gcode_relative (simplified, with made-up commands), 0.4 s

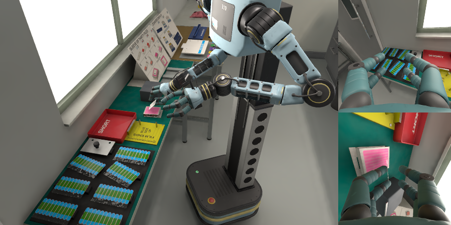R 392 -169 888, 67 -38 -63, 61 -20 77, 22, tips 19 -21 130, 19 16 131, -19 16 131, -19 -16 131. L 422 231 1110, 95 -7 -30, -13 -98 -17, 40, tips 19 28 131, 19 -28 131, -19 -28 131, -19 28 131. Base. Camera 621 986 1675, -21 -77 -60, -96 28 -3

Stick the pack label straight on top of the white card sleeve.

T1 G91 G1 X-0.6 Y0.7 Z-0.4 A0.1 B0.1 C-0.2 S16.2
T1 M100 (thumb) 0.0 3.4 -0.3
